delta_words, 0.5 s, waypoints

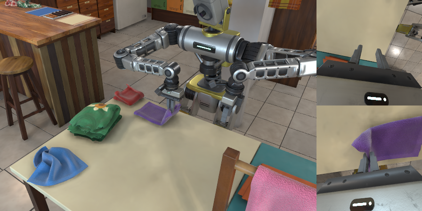R 65 749 1071, 1 100 -1, -84 2 53, 7. L 281 658 895, -8 100 5, 54 0 84, 40. Base. Camera 1659, 0 56 83, 100 -1 0

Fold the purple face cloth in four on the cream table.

R left 30 up 19 away 19 tipnear 4 tipright 7 close 3 L right 0 B500500500
